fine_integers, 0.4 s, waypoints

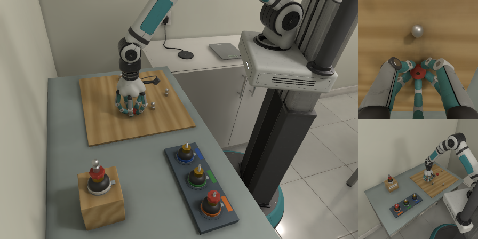R 582 182 25, 0 0 -100, 52 85 0, 32, tips 0 -24 147, 23 -8 147, 13 18 148, -15 20 147, -23 -7 147. Base. Camera 410 991 668, -2 -77 -64, -100 -5 8
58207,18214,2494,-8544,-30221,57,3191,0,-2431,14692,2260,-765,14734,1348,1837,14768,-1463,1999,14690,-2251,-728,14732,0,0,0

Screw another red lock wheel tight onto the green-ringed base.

58233,18203,3283,-8544,-30227,72,1479,0,-1431,14192,760,-265,13934,527,609,13926,-563,699,13990,-651,-228,13932,12,-8,-1
